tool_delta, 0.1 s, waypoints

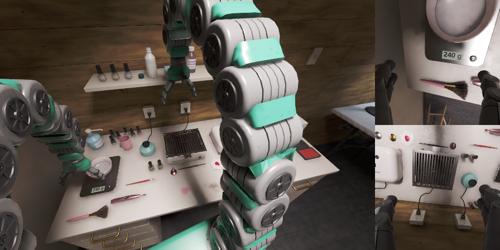R -36 337 561, 0 100 0, -92 0 -38, 126, tips 0 -75 146, 12 74 147, -12 74 147. L -467 603 307, -23 97 -6, 95 24 22, 126, tips 0 75 145, 12 -74 147, -12 -74 147. Camera 1498, 0 67 74, 100 0 0

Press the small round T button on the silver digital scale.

R500500500 L502508526500500500500
